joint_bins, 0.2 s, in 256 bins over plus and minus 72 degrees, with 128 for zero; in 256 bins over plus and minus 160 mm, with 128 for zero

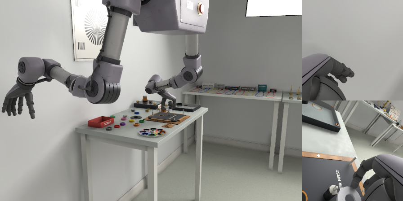R joints 1 21 73 -10 -94 122, 320 -537 64, 0 1 -100, -57 -82 -1, 23, tips 15 20 108, 23 72 110, 5 45 64, -12 42 58, -27 39 52. L joints 5 9 102 8 -70 2, 511 318 190, 0 0 -100, -100 0 0, 96, tips 15 12 123, 26 -105 124, 5 -106 125, -16 -106 122, -40 -102 103. Torso joints 653. Base. Camera -478 850 434, 55 -81 -19, -83 -56 0

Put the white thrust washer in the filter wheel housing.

132 129 120 129 131 127 21 128 128 128 128 128 128 128 128 128 128 128 128 128 128 128 128 128 128 128 128 128 255 128 128 128 128 128 128 128 128 128 128 128 128 128 128 128 128 128 128 128
